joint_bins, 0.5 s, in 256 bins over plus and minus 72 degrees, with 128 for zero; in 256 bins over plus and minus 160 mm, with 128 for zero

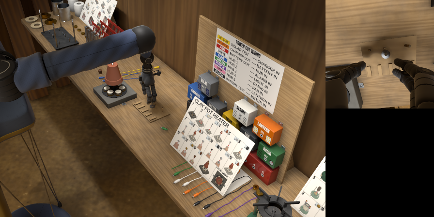R joints 99 15 -127 85 -57 12 -98, 842 -59 77, 0 -1 -100, -20 -98 1, 73, tips 0 -49 176, 15 47 178, -15 47 178. Torso joints 874. Base. Camera -129 -1568 1439, 45 63 -63, 82 -57 1

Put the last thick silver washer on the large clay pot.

123 129 128 121 129 127 110 123 128 128 128 128 128 128 128 128 128 131 128 128 128
